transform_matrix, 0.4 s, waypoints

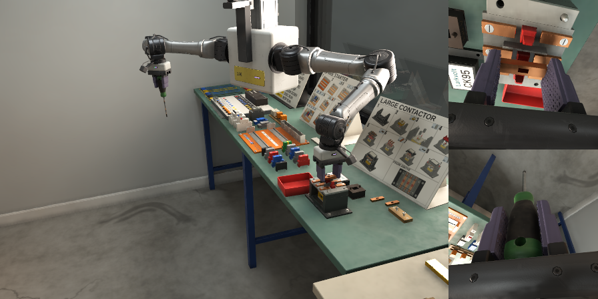R 419 -241 316, 0 0 -100, 49 -87 0, 31. L 304 631 118, 0 0 -100, 92 -39 0, 47. Base. Camera 1296 1376 763, -55 -73 -40, -78 62 -7
right matrix: 0.874 0.485 0.003 0.419 0.485 -0.875 -0.002 -0.241 0.002 0.003 -1.000 0.316; gripper: 0.031
left matrix: 0.394 0.919 -0.002 0.304 0.919 -0.394 -0.002 0.631 -0.003 -0.001 -1.000 0.118; gripper: 0.047
base: 0.000 0.000 0.000

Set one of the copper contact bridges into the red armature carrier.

right matrix: 0.875 0.485 0.003 0.419 0.485 -0.875 -0.002 -0.241 0.002 0.003 -1.000 0.316; gripper: 0.000
left matrix: 0.394 0.919 -0.001 0.304 0.919 -0.394 -0.002 0.631 -0.002 0.000 -1.000 0.107; gripper: 0.037
